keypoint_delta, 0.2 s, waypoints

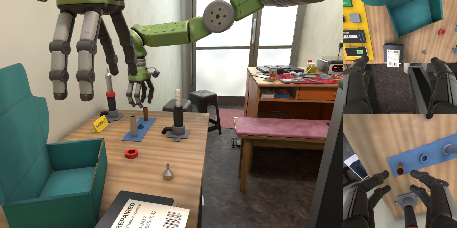R -131 293 910, 0 100 0, -47 0 -88, 44, tips 18 -30 146, 18 30 146, -18 30 146, -18 -30 146. L -106 71 349, 0 100 0, 23 0 97, 126, tips 18 74 147, 18 -74 147, -18 -74 147, -18 74 147. Base. Camera 374, -1 36 93, 100 3 0

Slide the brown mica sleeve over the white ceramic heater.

R500508500497500495503500505t500505500i500495500m500495500r500505500 L499500500501500500501501500 B500500500
